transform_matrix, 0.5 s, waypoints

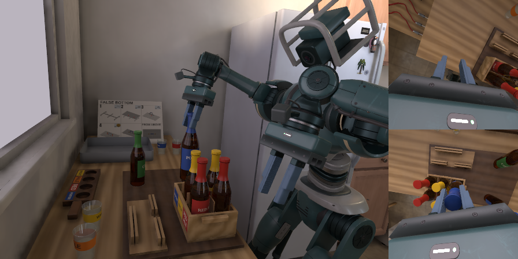R 461 -72 1123, 30 13 -94, 35 -94 -2, 30. L 404 329 1084, 34 5 -94, 20 -98 1, 30. Base. Camera 670 688 1291, -28 -93 -23, -96 27 6
right matrix: 0.887 0.352 0.299 0.461 0.327 -0.936 0.132 -0.072 0.327 -0.019 -0.945 1.123; gripper: 0.030
left matrix: 0.920 0.199 0.337 0.404 0.192 -0.980 0.055 0.329 0.341 0.014 -0.940 1.084; gripper: 0.030
base: 0.000 0.000 0.000

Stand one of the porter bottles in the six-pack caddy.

right matrix: 0.887 0.352 0.297 0.461 0.327 -0.936 0.132 -0.073 0.325 -0.020 -0.946 1.059; gripper: 0.000
